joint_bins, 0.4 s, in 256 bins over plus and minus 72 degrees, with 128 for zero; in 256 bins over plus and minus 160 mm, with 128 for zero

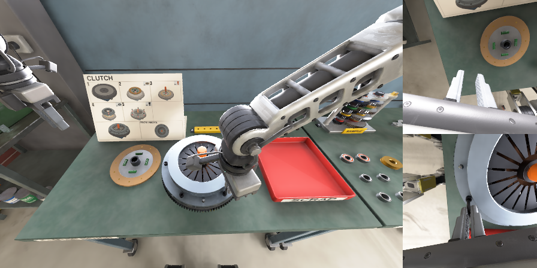R joints 119 20 -120 132 -81 62 -5, 274 -76 140, 1 -6 -100, 95 30 -1, 5. L joints 83 73 -68 95 -90 106 1, 419 419 232, -1 -1 -100, -34 -94 1, 24. Torso joints 465. Base. Head 0 45. Camera 121 0 490, 71 0 -71, 0 -100 0

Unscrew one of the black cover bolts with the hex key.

127 129 129 128 125 129 112 1 128 128 128 128 128 128 128 55 128 128 128 128 128 128
